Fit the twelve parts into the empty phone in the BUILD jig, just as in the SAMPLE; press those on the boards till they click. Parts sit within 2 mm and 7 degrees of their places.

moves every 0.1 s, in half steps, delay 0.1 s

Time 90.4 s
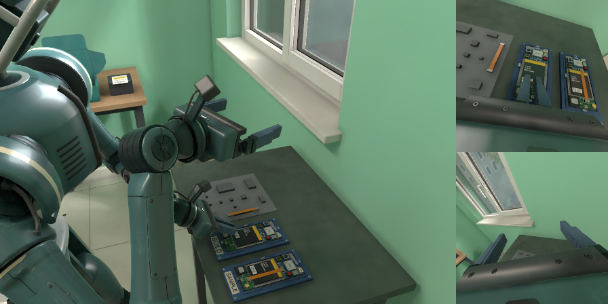C531 R505569395564516575574512434110e468622310 L498676431577559523530498404010e413647483

L496520465
L499512482
hold
hold
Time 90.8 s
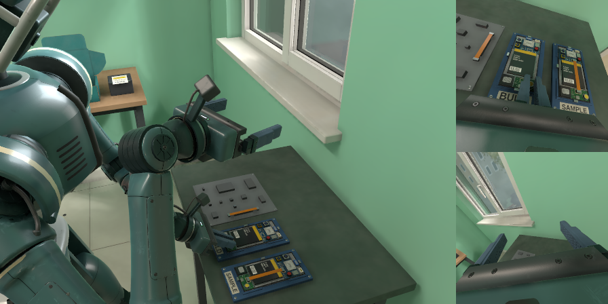C531 R505569395564516575574512434110e468622310 L497678428577559522529498404010e414648479

hold
L500502500
L498506500
L498508500
L500508500
L500510500
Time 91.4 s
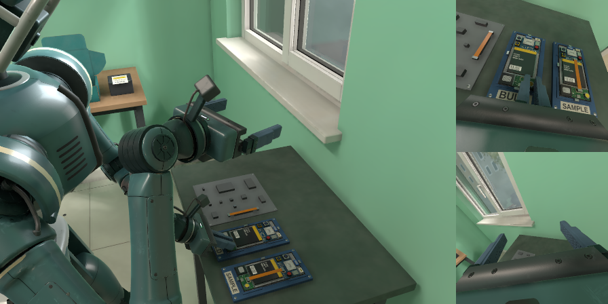C531 R505569395564516575574512434110e468622310 L497680428577559522529498404010e413648479

L498514502500498502500
L495518503501498504500
L495520503
L495522505501500506500
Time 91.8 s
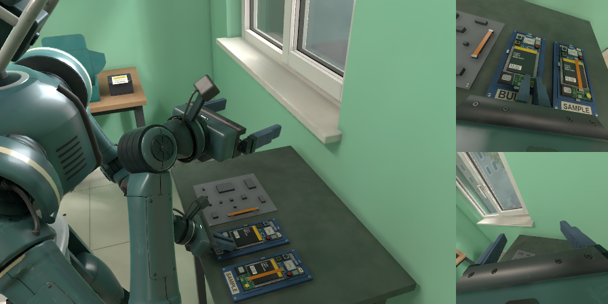C531 R505569395564516575574512434110e468622310 L497680428578559523530498405010e413648478

hold
L498512502499500504500
L500502500500500502500
L500498500
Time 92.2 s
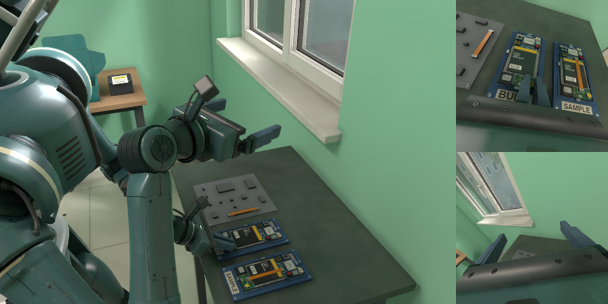C531 R505569395564516575574512434110e468622310 L497680428578559523530498405010e413649478

hold
L502498500498500500500
L502500500
L500500500
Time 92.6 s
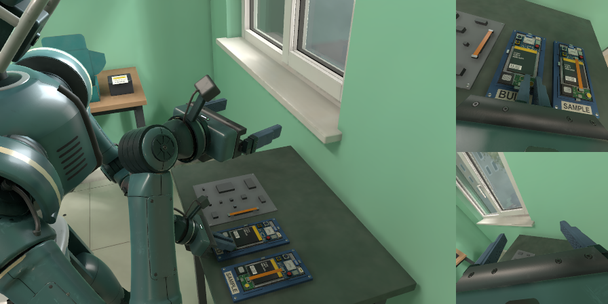C531 R505569395564516575574512434110e468622310 L497680428577559523530497405010e413648479

L500500500500500500510
L500500500500500500507
hold
hold
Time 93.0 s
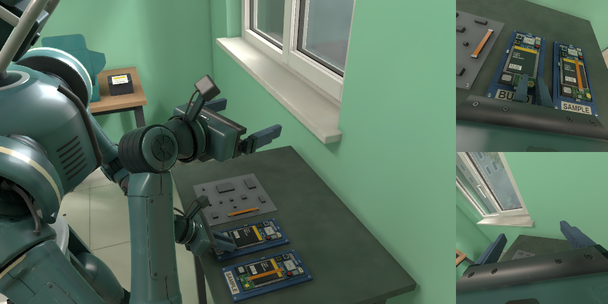C531 R505569395564516575574512434110e468622310 L497680428577559523530497405017e413648479

L500498500
L500488500
L501478504
L506474521
L512476545
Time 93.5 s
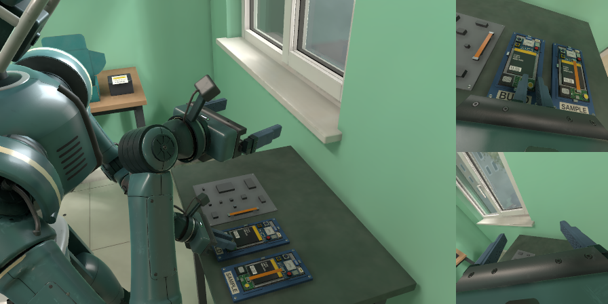C531 R505569395564516575574512434110e468622310 L497677428577559522530497405017e414648480

L519480568
L522486583
L525496592
L524506594500500498500
